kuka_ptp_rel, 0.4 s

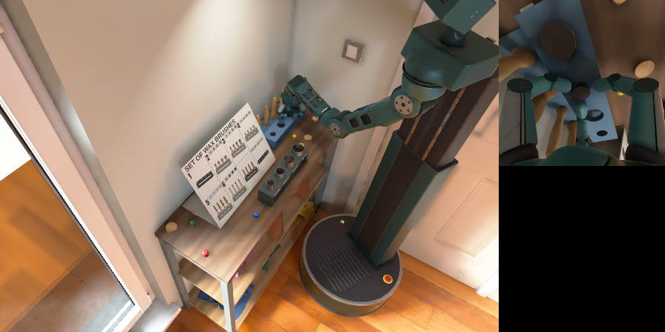R joints 80 32 72 -21 -70 -147, 139 -532 62, 0 0 -100, 37 93 0, 37, tips 0 -27 136, 24 14 136, -23 13 136. Torso joints 731. Base. Camera 915 521 1233, -30 -56 -77, -89 46 1

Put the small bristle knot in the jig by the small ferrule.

PTP_REL {A1 0.06, A2 0.07, A3 -1.00, A4 -0.08, A5 0.73, A6 0.23}
GRIP(31.1)
SET_thumb({thumb_x 0.0, thumb_y -1.8, thumb_z 1.3})
SET_index({index_x 0.7, index_y 0.7, index_z 2.2})
SET_middle({middle_x -1.9, middle_y 0.8, middle_z 2.1})
